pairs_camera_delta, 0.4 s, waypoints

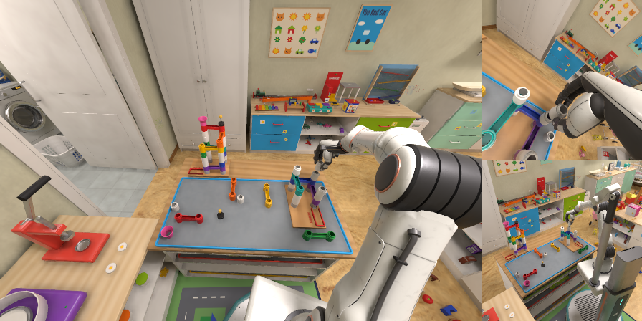R 421 21 876, 1 74 68, 3 -68 74, 30, tips 20 41 176, 34 92 178, 9 92 178, -14 61 79, -31 60 72. Base. Camera 1633, 0 -74 -68

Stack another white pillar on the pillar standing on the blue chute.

position x=-1 y=+14 z=+15 grip=-15 thumb thumb_x=+2 thumb_y=+10 thumb_z=-2 index index_x=-2 index_y=-5 index_z=-1 middle middle_x=+0 middle_y=-4 middle_z=-1 ring ring_x=+0 ring_y=+0 ring_z=+0 little little_x=+0 little_y=+0 little_z=+0 | base forward=+0 left=+0 turn_left=+0.0
